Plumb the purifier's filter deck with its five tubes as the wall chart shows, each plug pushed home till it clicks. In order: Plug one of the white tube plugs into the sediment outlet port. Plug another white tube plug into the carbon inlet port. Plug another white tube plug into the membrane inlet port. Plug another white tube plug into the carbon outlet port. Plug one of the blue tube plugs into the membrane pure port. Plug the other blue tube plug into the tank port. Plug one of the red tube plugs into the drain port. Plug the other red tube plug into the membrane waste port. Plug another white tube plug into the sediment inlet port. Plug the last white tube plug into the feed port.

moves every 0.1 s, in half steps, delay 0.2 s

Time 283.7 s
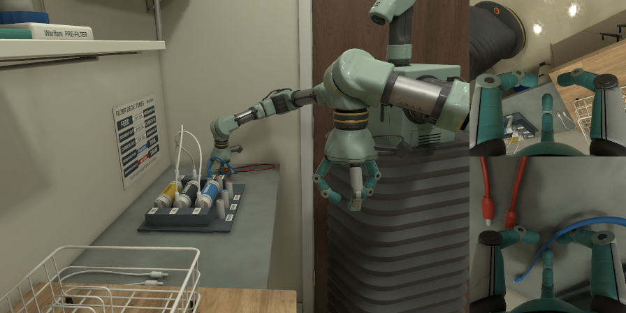C515 R478636664491597523488522403029t500477633i519511632m481511633e550559668 L553575426500600501494501400032t500524633i521487632m479487633e616536399

hold
R503490499t500501500
R503480499
R503466499
R503450499
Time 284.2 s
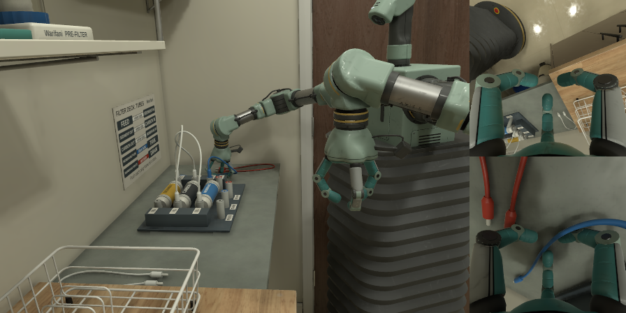C515 R478636664491597523488522403033t500475632i521512632m479512633e550559668 L553575426500600501494501400032t500524633i521487632m479487633e616536399

R503434499
R502424501
R502438501
hold
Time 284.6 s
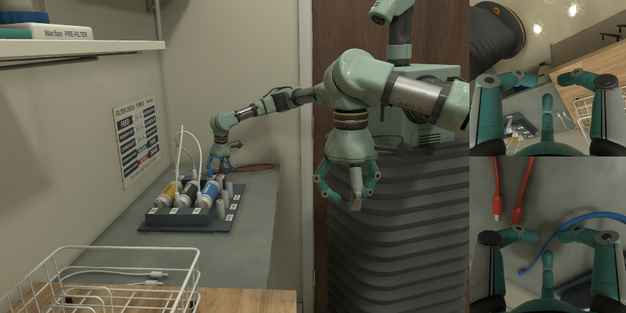C515 R478629664490597523488521403033t500476632i521512632m479512633e551555669 L553575426501600501494501400032t500524633i521487632m479487633e616536399

hold
hold
hold
hold
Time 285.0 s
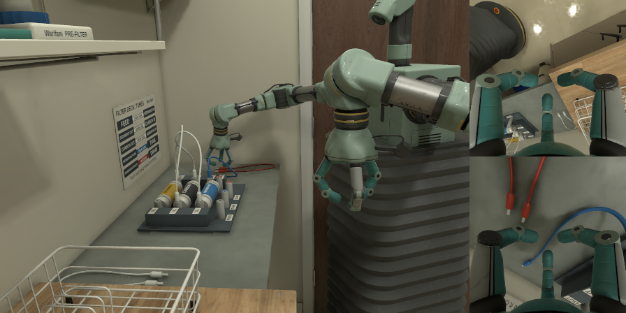C515 R478623664490597523488522403033t500476632i521512632m479512633e551554670 L553575425500600501494501400032t500524633i521487632m479487633e616536399

hold
hold
R497492501501490503500
R493486501503480504500
R483480503504468505500
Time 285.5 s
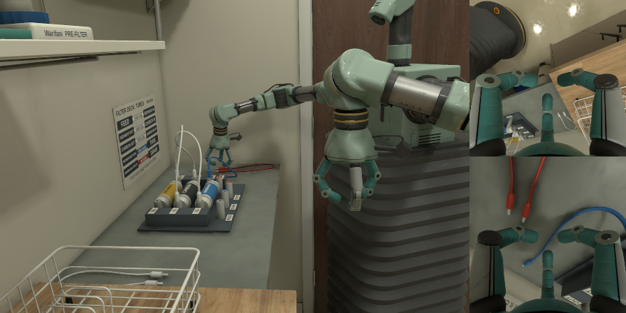C515 R478623664491597523488522403033t500476632i521512632m479512633e551554670 L553575426500600501494501400032t500524633i521487632m479487633e615536399

R476478503506462505500
R469478504508456506500
R463480506508452506500
R461482505510450507500
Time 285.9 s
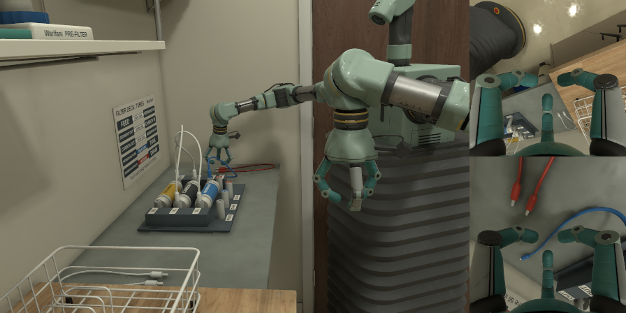C515 R476621664486596523500523403033t500476632i521512632m479512633e552553670 L553575426500600501494501400032t500524633i521487632m479487633e615536399

R456484507510450507500
R454486506512452508500
R452488507514452507500
R449490508514452507500
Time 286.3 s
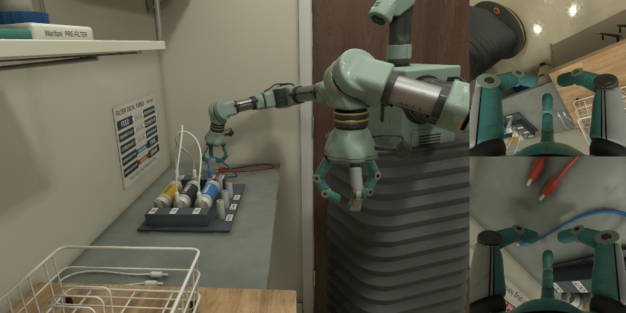C515 R469618665477595522525528407033t500476632i521512632m479512633e551554670 L553575426500600501494501400032t500524633i521487632m479487633e615536399

R447492507516452508500
R446494508516452508500e480508483
R446496508518452509500e478510482
R446500508518454509500e472510479
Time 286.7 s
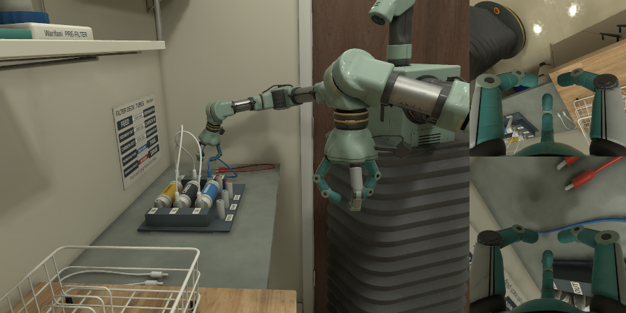C515 R461617667468592522546535419033t500476632i521512632m479512633e549555668 L553575426500600501494501400032t500524633i521487632m479487633e616536399

R446502508521454508500
R446506508521454508500
R447508507522454509500
R452514507522456509500
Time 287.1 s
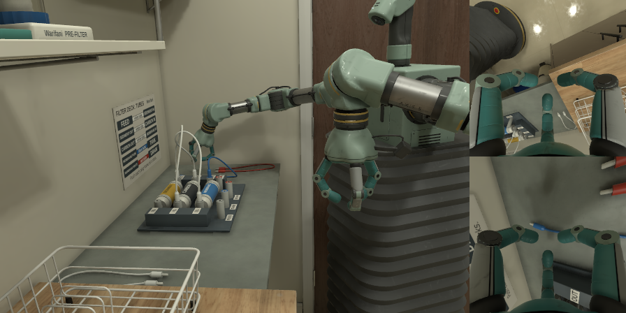C515 R451617668458588521565546439033t500476632i521512632m479512633e545557665 L553575426500600501494501400032t500524633i521487632m479487633e616536399

R456520507522458509500
R462526508521464508500
R468534506517470506500
R475540505513480505500
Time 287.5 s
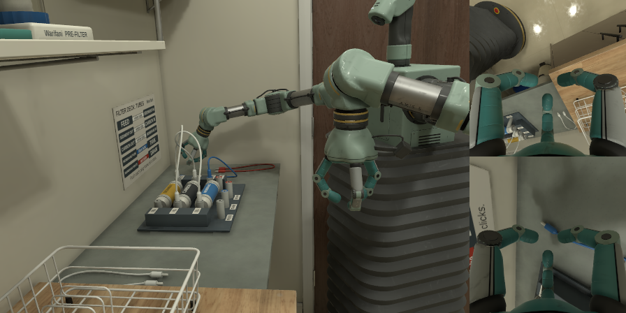C515 R443619669450584520574553459033t500476632i521512632m479512633e543559662 L553575426500600501494501400032t500524633i521487632m479487633e616536399

R482542504
R489532503504496502500
hold
hold
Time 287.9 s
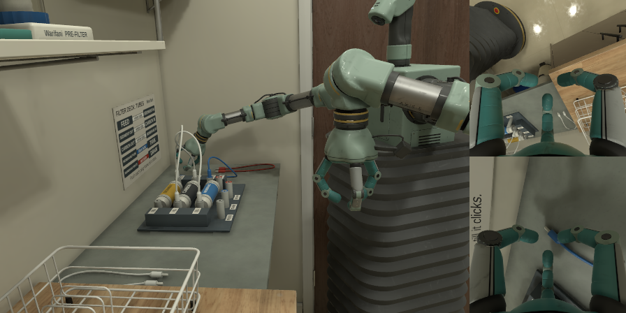C515 R438626670446582519577558473033t500476632i521512632m479512633e540563658 L553575426500600501494501400032t500524633i521487632m479487633e616536399

hold
hold
R497514492t500503500i497498500m503498500
R491532487497498501500t500502499i497498498m504498498
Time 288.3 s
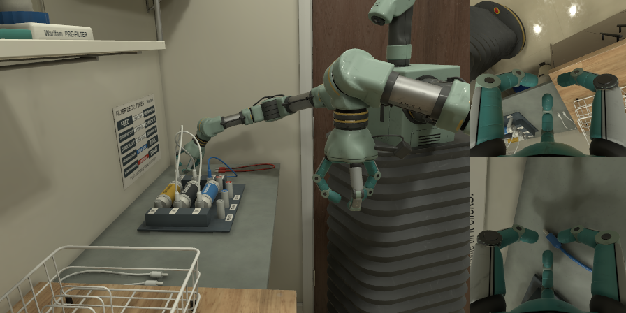C515 R437628671445581519577558474033t500476632i521512632m479512633e539564657 L553575426500600501494501400032t500524633i521487632m479487633e616536399

R492544485t500502500i498498500m502498500
R494542490t500502499i496498498m504498498
R498530495t500506497i491495495m509495495
R501518498t500501501i500500501m500500501
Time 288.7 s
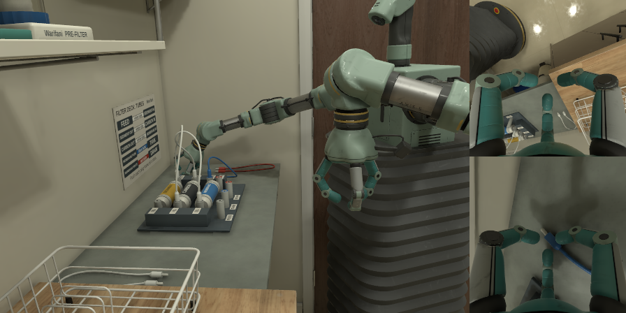C515 R436633669445582518577558474027t500478632i518511632m482510632e537567654 L553575425500600501494501400032t500524633i521487632m479487633e616536399

Rt500501500i498499500m502499500
Rt500504498i494497497m506497497
Rt500510495i487493492m513493492
R503500499
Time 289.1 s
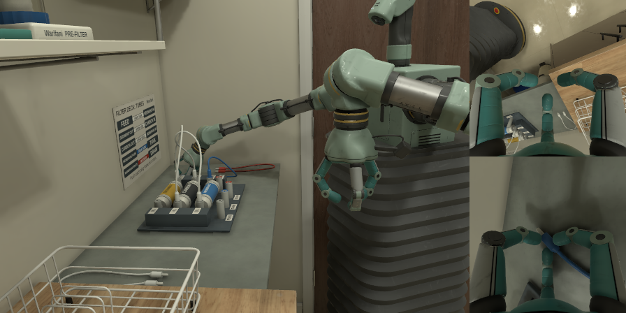C515 R435636669445581518577558474019t500481631i515508630m485508631e536569652 L553575425500600501494501400032t500524633i521487632m479487633e616536399

Rt500496504i502504503m497504503
Rt500498503i497500499m503500499
Rt500501501i491497495m509497495
Rt500507497i489495493m512494492
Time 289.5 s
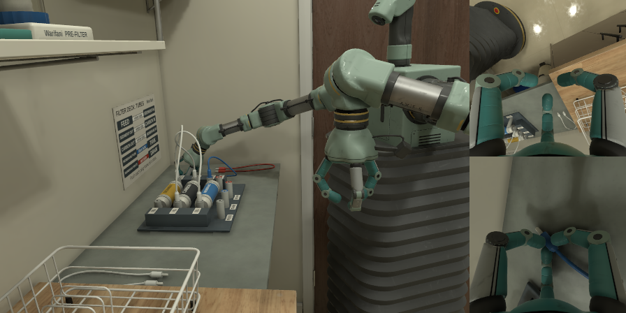C515 R435637669445581518577558474014t500486630i514506631m486507631e536569652 L553575425500600501494501400032t500524633i521487632m479487633e616536399

hold
Rt500506497i488495492
Ri487494491m513495491
Ri487494490m513495490
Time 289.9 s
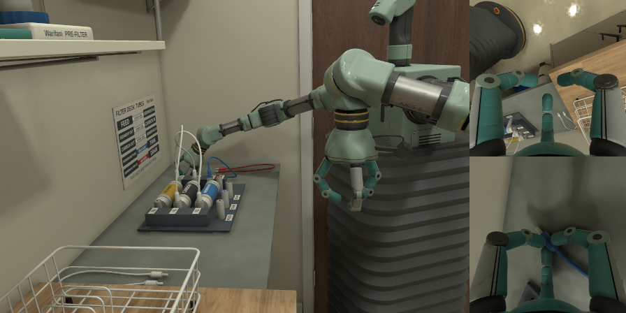C515 R435636669445581518577558474012t500488628i514506631m487506631e536569652 L553575425500600501494501400032t500524633i521487632m479487633e616536399

Rt500503500i486494489m514495490
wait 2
R503496499
R504490500
R504484502
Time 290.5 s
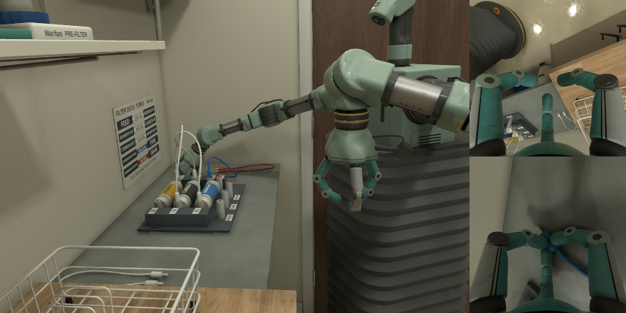C515 R436636669445581518577558474011t500489627i514506631m487505631e536569652 L553575425500600501494501400032t500524633i521487632m479487633e615536399

R504476502
R503470499t500502500i485494488m515497489
R503466499
R504468497
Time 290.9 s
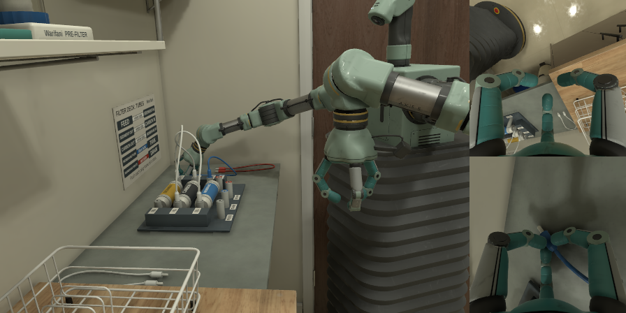C515 R436635669445581518577558474011t500489628i514506631m487504631e536568653 L553575426501600501494501400032t500524633i521487632m479487633e616536399

hold
Rt500501501m515498489
hold
hold
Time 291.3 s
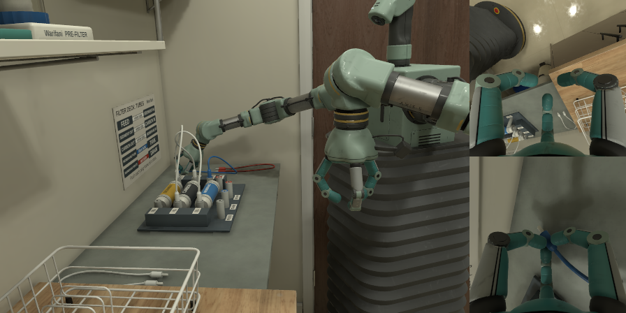C515 R436631669445581518577558474011t500489628i514506631m487504631e537566654 L553575425500600501494501400032t500524633i521487632m479487633e616536399

hold
Rm516498489
hold
R504492500
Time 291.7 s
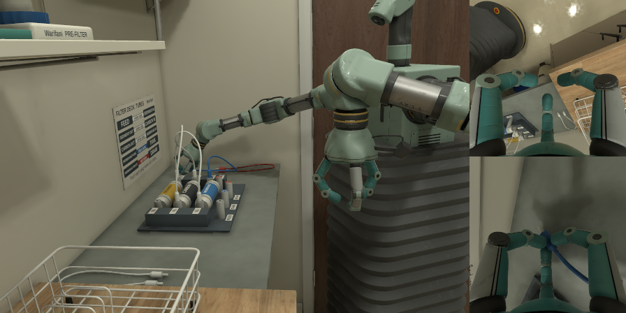C515 R436631669445581518577558474011t500489629i514506631m487504631e537566654 L553575426501600501494501400032t500524633i521487632m479487633e616536399

R510474494500502500500i484494487m516499489
R516452486497506501500
R525440477489518503500
R533440470480528508500
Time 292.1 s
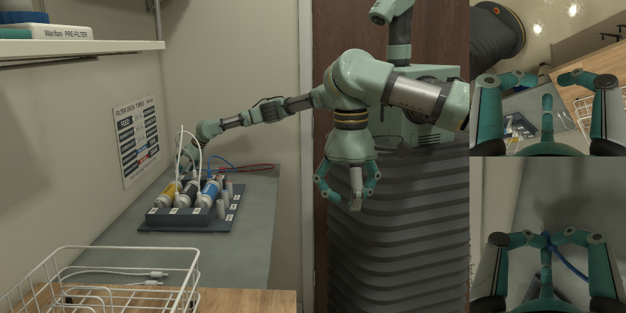C515 R436629668445581518577558474011t500489629i514506631m487505631e538566655 L553575426501600501494501400032t500524633i521487632m479487633e616536399

R541446463473536509500
R545454456470540510500
R550458451470542510500t500500501
R551462448470542510500
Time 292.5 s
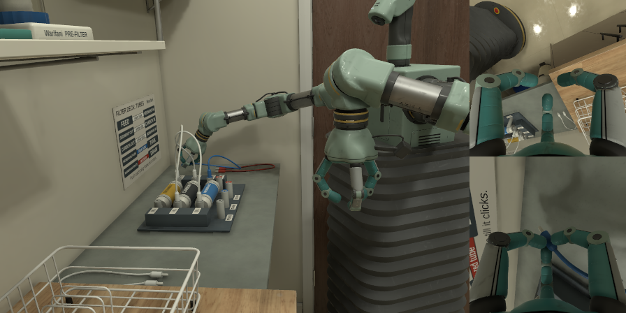C515 R441621664444581518570557457011t500489629i514506631m487505631e542562661 L553575426500600501494501400032t500524633i521487632m479487633e616536399

R553464444470542510500i484495487
R555468441469542509500
R558472440469544509500i483496487
R559474438469544509500
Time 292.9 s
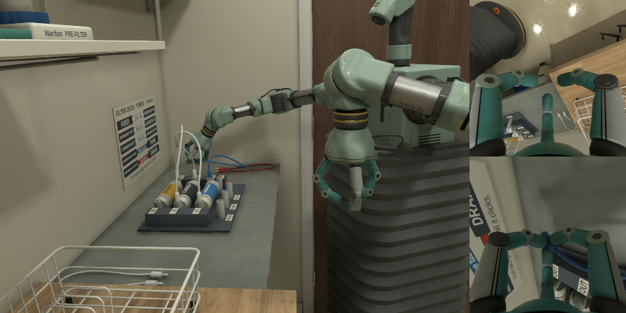C515 R448615656444581518554552434011t500488629i515504631m488507631e548559666 L553575426501600501494501400032t500524633i521487632m479487633e616536399

R560476436469542509500i482497487
R560478434469542509500m515496489
R561482433469542509500i482498487
R561484430469542509500
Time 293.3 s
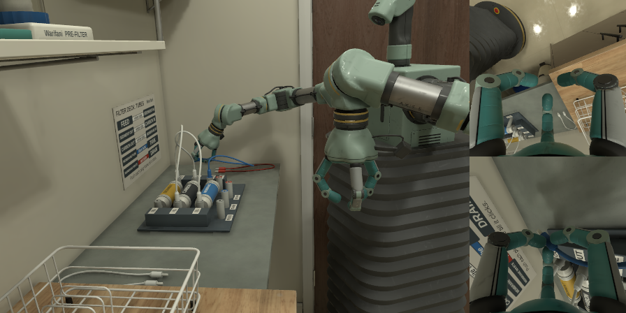C515 R457611646444581518535542416011t500488629i515504631m488507631e551557669 L553575426501600501494501400032t500524633i521487632m479487633e615536399

R561486430470542510500m515495489
R561486430470542510500
R561488430470542510500e490502493
R561488428469542509500i482499487
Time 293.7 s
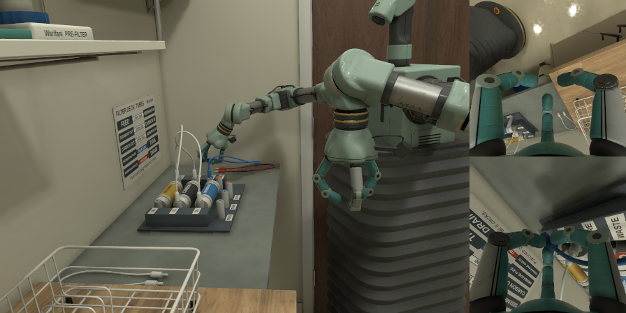C515 R466609635443581517513529405011t500488629i515504631m488507631e553556670 L553575425501600501494501400032t500524633i521487632m479487633e615536400

R560490427469542509500
R560492427469544509500t500500501i481499486m514494488
R557494428469544509500
R557494428469542509500
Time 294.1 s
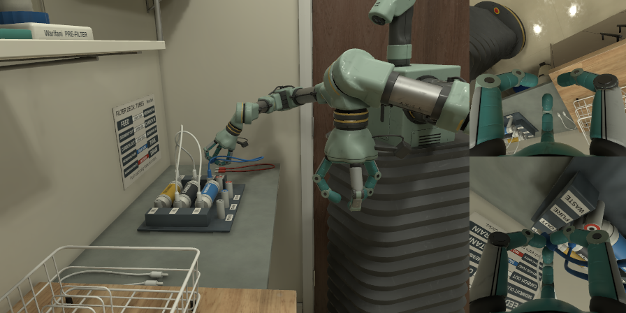C515 R475608624443580517489513401011t500488629i515504631m488507631e552556670 L553575425501600501494501400032t500524633i521487632m479487633e615536400

R554494429468542510500t500507496i484495490m514492490
R554496429468542510500i485495491
R554498429469542509500
R552498430469542509500t500507496i484495489m515492489
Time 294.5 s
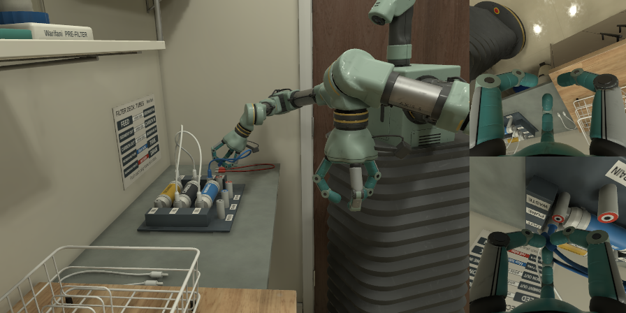C515 R484607611443580516464493407010t500489629i514504631m487507632e547560665 L553575425501600501494501400032t500524633i521487632m479487633e615536400

R549498431469542509500t500506497
R545498433469542509500i484494489
R543500434469542509500
R540502435469542509500
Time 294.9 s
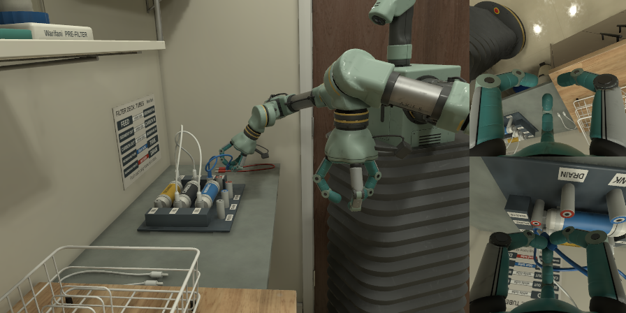C515 R491607601442580516448479417009t500490628i514504632m487507632e543564661 L553575425500600501494501400032t500524633i521487632m479487633e615536399

R536502438469542509500
R534500439469544509500
R530502441469544509500
R526500444469542509500
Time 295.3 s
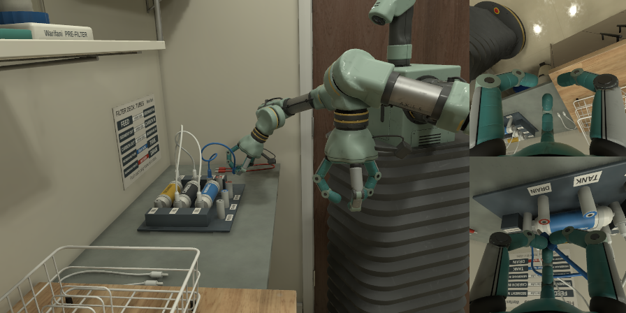C515 R497608591442580516432464436009t500491628i513504632m487507633e536567653 L553575425500600501494501400032t500524633i521487632m479487633e615536399

R520502447469542509500
R514502451469542509500e458484445
R505500455469542509500e461476449
R499500459469542509500e466478453
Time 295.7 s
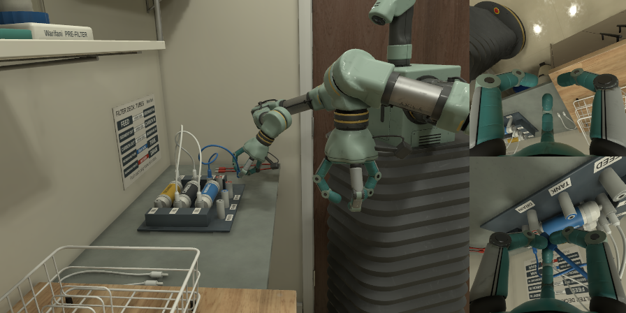C515 R500608582442580515423451460009t500491628i513504632m487507633e529568644 L553575425500600501494501400032t500524633i521487632m479487633e615536399

R487498464469542509500
R477496470469540509500
R460494477471536508500
R447492484477528506500
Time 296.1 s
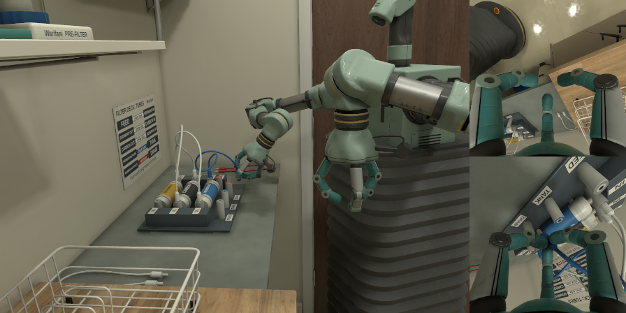C515 R499609575441579516419442490009t500491628i513504633m487507633e523564635 L553575425500600501494501400032t500524633i521487632m479487633e616536399

R440492494487518504500
R444492500
R460494504
hold
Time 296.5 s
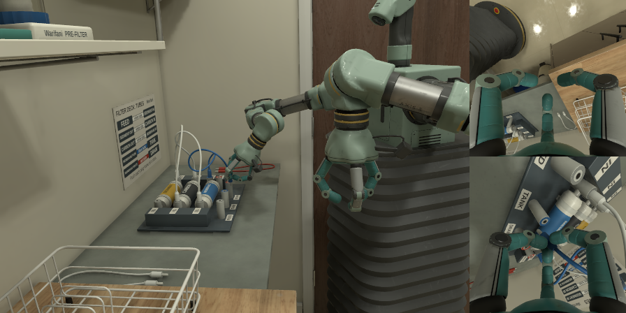C515 R491608573441579515420440505009t500491628i513504633m487507633e523565634 L553575425500600501494501400032t500524633i521487632m479487633e616536399

hold
hold
R502496501
hold
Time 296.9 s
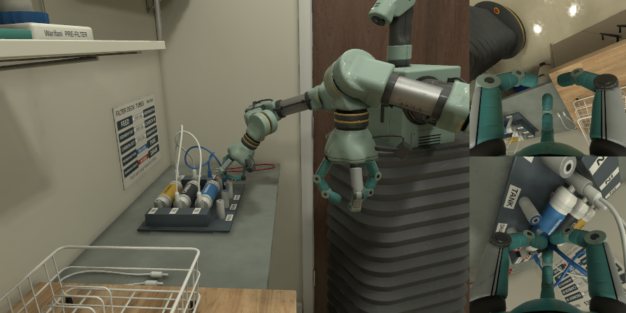C515 R487608573441579515420440506009t500491628i513504633m487507633e523566634 L553575425500600501494501400032t500524633i521487632m479487633e616536399

R502496501497502501500
R502498501494508504500
R502498501488514505500
R502500501486520506500
R502502501483522507500
R502504501483524507500
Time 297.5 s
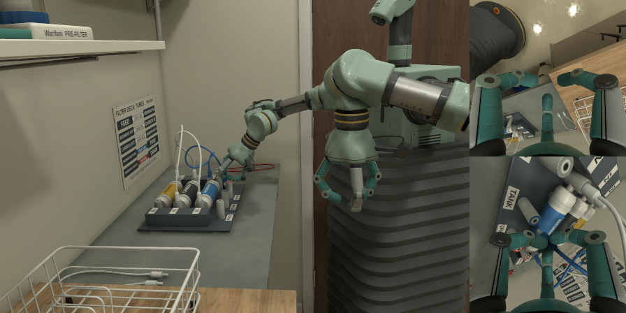C515 R487608573441579515421439510009t500491628i513504633m487507633e523566634 L553575425500600501494501400032t500524633i521487632m479487633e616536399

R502508501483524507500
R503510499483524507500
R504512500483522507500
R504512502488516505500
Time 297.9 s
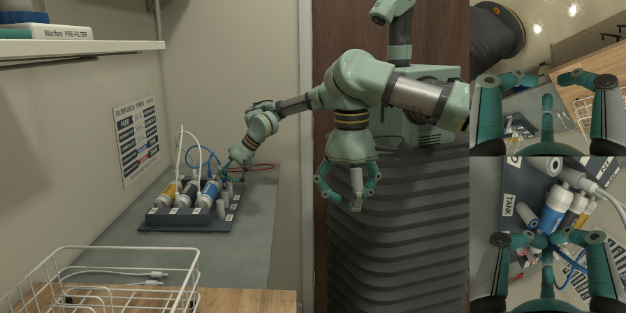C515 R487609573440578516426438525009t500491628i513504633m487507633e523567634 L553575425500600501494501400032t500524633i521487632m479487633e616536399

R504512502492510503500
R502510501t500505498i483495487m516492487
R502510501
R501508503
